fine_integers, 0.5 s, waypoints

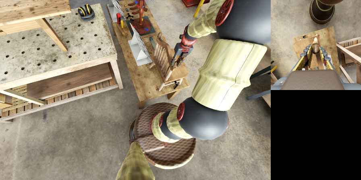R 438 -214 518, 0 0 -100, 15 99 0, 28. Base. Camera 31 177 1236, 35 -8 -93, -23 -97 0
43799,-21398,51803,-2287,-31313,-38,2761,0,0,0

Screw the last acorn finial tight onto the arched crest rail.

43709,-21462,51850,-3635,-31186,-45,0,0,1,0
